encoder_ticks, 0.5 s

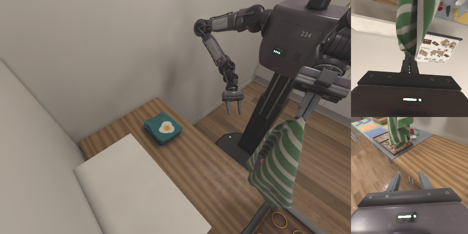R joints 40 70 -111 132 27 -15 37, 325 -60 1034, 57 68 -47, 77 -64 0, 50. L joints 151 43 -124 126 -71 -20 -3, 549 206 1395, 85 15 -50, -18 98 0, 2. Torso joints 906. Base. Camera 975 214 1725, -42 -51 -75, -75 66 -3
2504,2844,788,3550,2361,1882,2471,50,3763,2534,633,3484,1244,1821,2012,2,906,0,0,2048

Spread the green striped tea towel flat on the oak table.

2502,2845,785,3553,2365,1883,2466,50,3767,2535,635,3489,1239,1822,2017,0,906,1,0,2047
